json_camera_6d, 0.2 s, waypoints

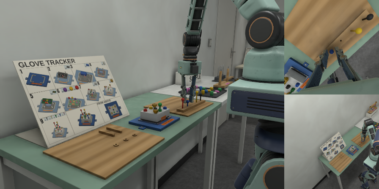R 222 19 1158, -1 97 22, 93 -7 36, 28. Base. Camera 1147, 1 -98 -22
{"arm": {"position": [0.222, 0.019, 1.158], "rotation": [-0.370, -0.212, 0.905, 0.929, -0.073, 0.362], "gripper": 0.028}, "base": [0.000, 0.000, 0.000]}

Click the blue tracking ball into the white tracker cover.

{"arm": {"position": [0.222, 0.019, 1.158], "rotation": [-0.366, -0.213, 0.906, 0.931, -0.072, 0.359], "gripper": 0.028}, "base": [0.000, 0.000, 0.000]}
